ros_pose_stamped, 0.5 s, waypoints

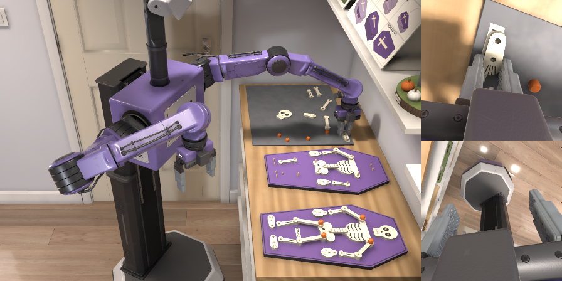R 343 -267 286, 0 0 -100, -38 -93 0, 94. L 583 551 20, 1 0 -100, -81 -59 0, 23. Base. Camera 866 -1117 1146, -39 71 -59, 88 48 -1
right_pose: {position: {x: 0.3432, y: -0.2675, z: 0.2860}, orientation: {x: 0.981, y: -0.193, z: 0.001, w: 0.000}}
right_gripper: {position: 0.0940}
left_pose: {position: {x: 0.5831, y: 0.5513, z: 0.0196}, orientation: {x: -0.891, y: 0.453, z: -0.003, w: 0.001}}
left_gripper: {position: 0.0229}
base: {forward: 0.0000, left: 0.0000, turn_left: 0.000}

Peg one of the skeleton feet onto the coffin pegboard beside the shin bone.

right_pose: {position: {x: 0.3433, y: -0.2675, z: 0.2859}, orientation: {x: 0.981, y: -0.193, z: 0.001, w: 0.000}}
left_pose: {position: {x: 0.5805, y: 0.5470, z: 0.0410}, orientation: {x: -0.891, y: 0.455, z: -0.003, w: 0.001}}
left_gripper: {position: 0.0000}
